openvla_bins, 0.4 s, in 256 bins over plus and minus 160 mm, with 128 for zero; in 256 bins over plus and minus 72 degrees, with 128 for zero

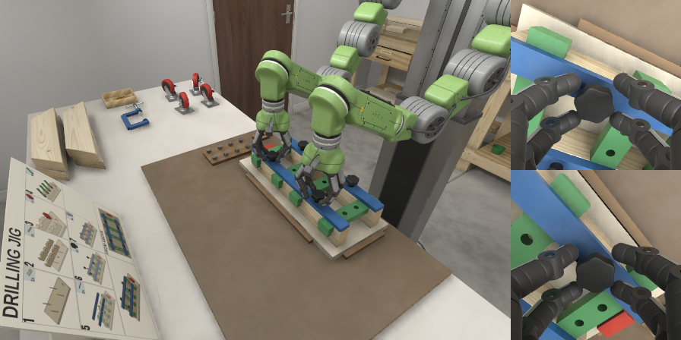R 50 -48 873, 1 80 61, -99 -8 13, 27, tips 19 -22 147, 18 21 146, -18 21 146, -18 -20 146. L 158 60 729, 2 80 60, -81 -34 47, 26, tips 20 22 146, 18 -21 147, -18 -21 147, -18 21 146. Base. Camera 1481, -1 -79 -61

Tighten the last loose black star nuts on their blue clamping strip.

128 128 129 127 66 81 62 128 129 128 128 127 128 128 127 128 128 129 129 127 128 128 127 66 80 60 128 126 128 128 129 127 128 130 128 128 126 128 128 128 128
